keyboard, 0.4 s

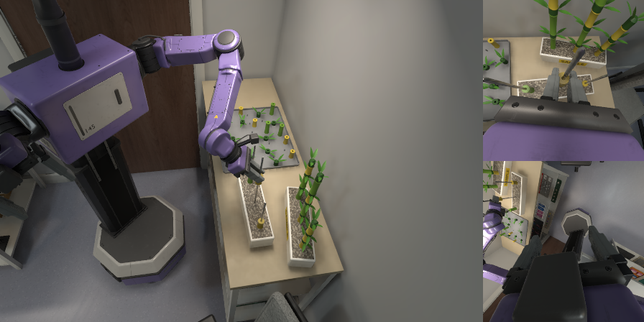R -340 488 306, 27 96 13, -69 28 -66, 94. L 107 781 581, 70 71 -7, -9 0 -100, 20. Base. Camera 1014, 5 77 63, 100 -6 0

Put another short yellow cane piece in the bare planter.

L> f81 x6
